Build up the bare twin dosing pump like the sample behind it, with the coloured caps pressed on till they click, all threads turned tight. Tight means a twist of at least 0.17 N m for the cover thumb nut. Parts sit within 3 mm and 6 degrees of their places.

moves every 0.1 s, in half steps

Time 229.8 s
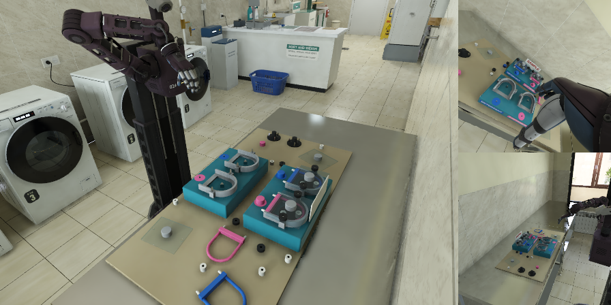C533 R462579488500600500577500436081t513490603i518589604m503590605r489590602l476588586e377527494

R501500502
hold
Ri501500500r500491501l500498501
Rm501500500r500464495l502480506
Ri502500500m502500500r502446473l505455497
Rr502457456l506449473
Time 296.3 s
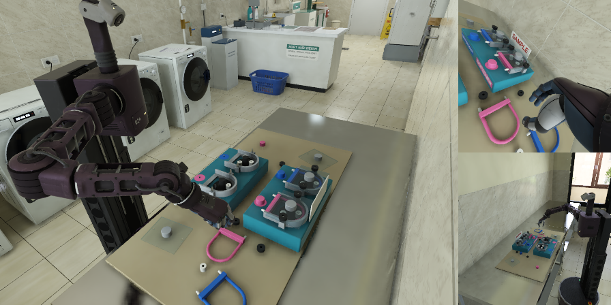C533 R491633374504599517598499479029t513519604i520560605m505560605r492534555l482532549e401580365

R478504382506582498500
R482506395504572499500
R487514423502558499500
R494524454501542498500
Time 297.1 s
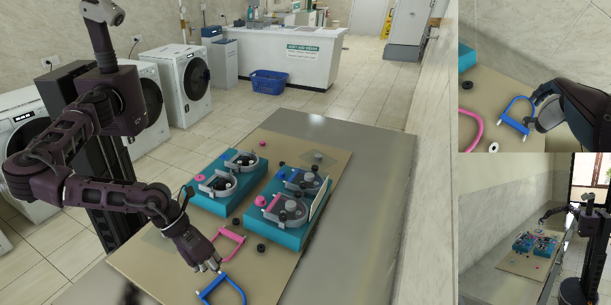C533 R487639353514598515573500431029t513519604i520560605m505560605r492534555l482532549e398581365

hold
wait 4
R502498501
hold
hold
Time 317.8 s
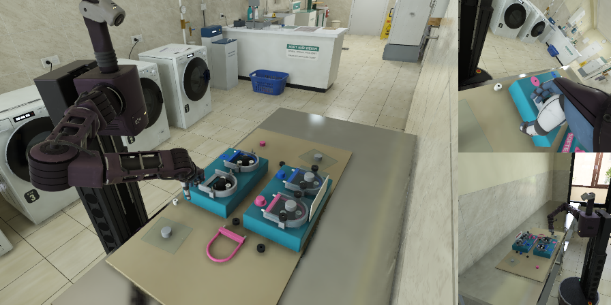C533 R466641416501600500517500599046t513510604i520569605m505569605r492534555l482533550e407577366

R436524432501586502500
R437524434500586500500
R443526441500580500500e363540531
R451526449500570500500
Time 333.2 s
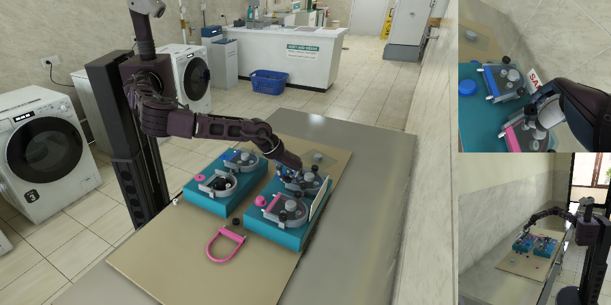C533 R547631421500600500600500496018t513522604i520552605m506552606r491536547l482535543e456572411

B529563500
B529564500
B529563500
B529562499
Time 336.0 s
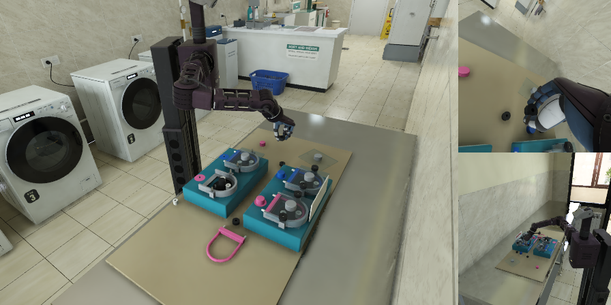C533 R546631483500600499584500554017t512522604i520552605m505552606r491536547l482535543e464579469

R365500497502440501500
R377504498502444501500e416524512
R398508499501452502500e437526513
R432520500501464502500e461516509
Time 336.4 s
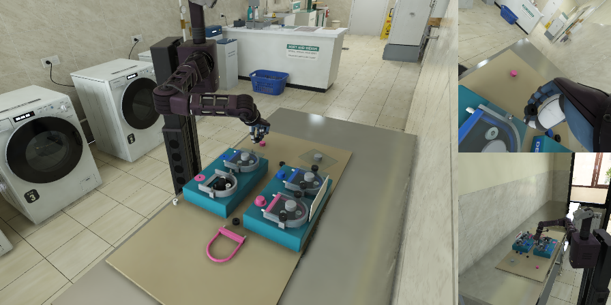C533 R523633482501600500560500580017t512522604i520552605m506552606r491536547l482535543e447583471

R461528500501476502500
R484528500501488502500
R496518501
R501510502
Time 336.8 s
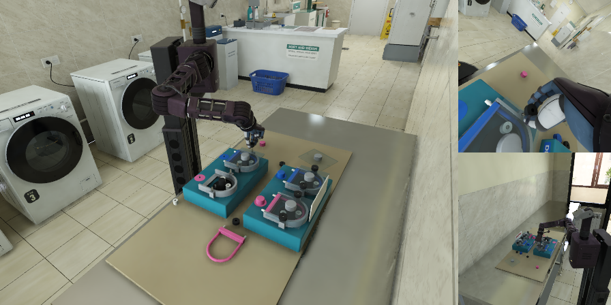C533 R519637482500600500554500584017t512522604i520552605m506552606r491536547l482535543e445584471

hold
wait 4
R503500503
hold
hold
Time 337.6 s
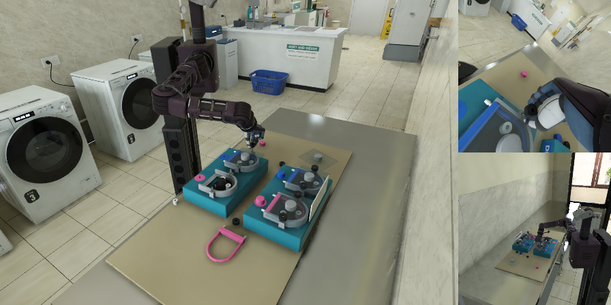C533 R520638482500600500554500584017t512522604i520552605m506552606r491536547l482535543e445584471

hold
R502502501
R503506503
R503508503
R501508504
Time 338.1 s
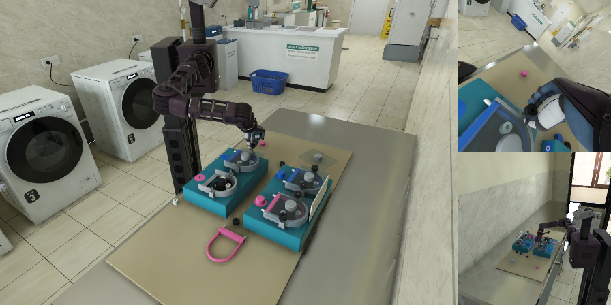C533 R520639482500600500554500584017t512522604i520552605m506552606r491536547l482535543e446584471

R501508504
R501510502
hold
R501502502
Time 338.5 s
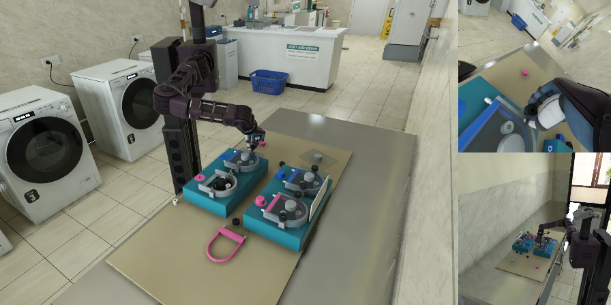C533 R520641482500600500554500584017t512522604i520552605m506552606r491536547l482535543e446584471

hold
hold
R501502502
R501506502
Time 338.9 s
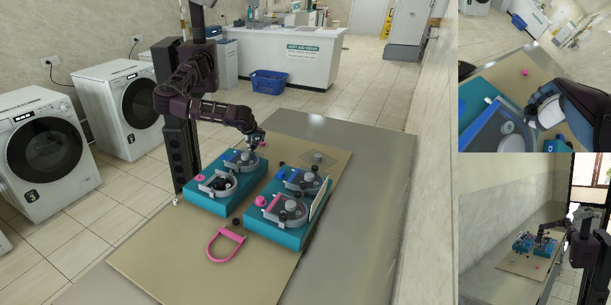C533 R520641482500600500554500584017t512522604i520552605m506552606r491536547l482535543e446584471

R501506502
R501504502500506500500
R501502502500538500500
R501500502500574500500
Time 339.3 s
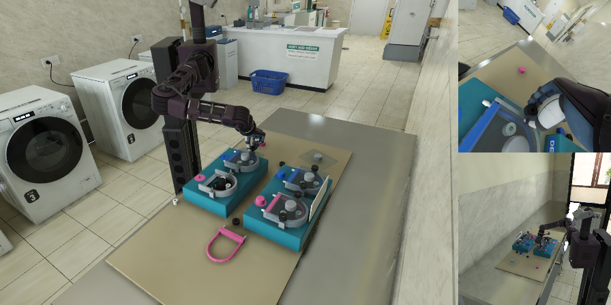C533 R520642482500600500567500574017t512522604i520552605m506552606r491536547l482535543e445584471

R500500500500596500500e435510522
R500500500498600501500t503515496m499492497
R502500499498600501500
R502500499499592498500t503511497i499494498m499493497e474502511
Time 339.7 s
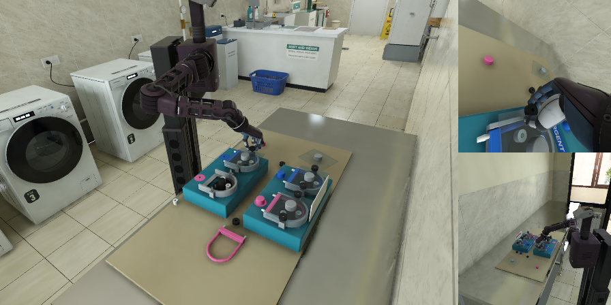C533 R520642482499600500599501515017t512522604i520552605m505552606r491536547l482535543e434584475

R502500501501562498500t500504499i500497499m500497499
Rt499499500i500501500m501501500
R501500502500506500500t499497500i500503500m501503500
Rt500496500i500505500m501505500
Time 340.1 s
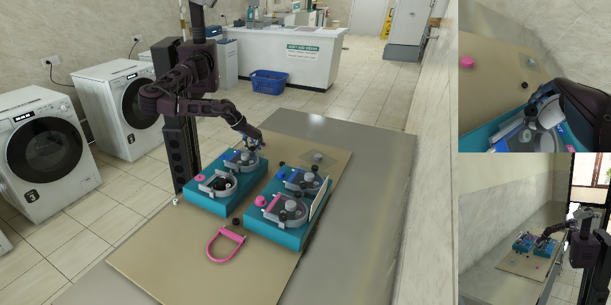C533 R520642482500600500600500496022t511520604i520554605m506554606r491536547l482535543e432585476

Rt500494500i500509500m500510500r500500501l500500502
Rt501498500i500506500m500507499r500498505l501498504
Rt501500500m499503499r500499504l500499503
Rt501502500r500498504l500499504
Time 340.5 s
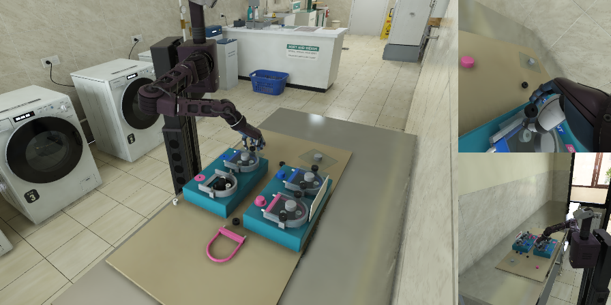C533 R520642482500600500600500496032t512517604i520561605m506562605r492534551l482534546e432585476

Rr500498503l500499503
Rr500499503
Rl501499502
hold
Rr500501501
R502498508
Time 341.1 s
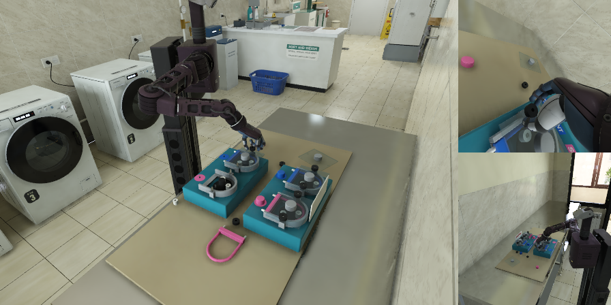C533 R520642482500600500600500496031t512518604i520561605m505561605r492533554l482532550e432585476

R503498518
R497498526r500500501
R485498527
R478500504
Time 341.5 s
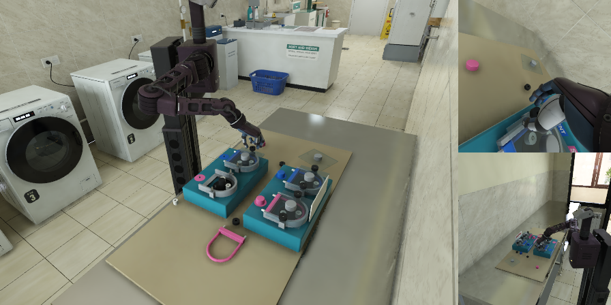C533 R519642486500600500600500496031t512518604i520561605m505561605r492534555l482532550e431585476

R484500457
R503500435499502502500
R532500456m500495499
R542500501i499496499m500498500
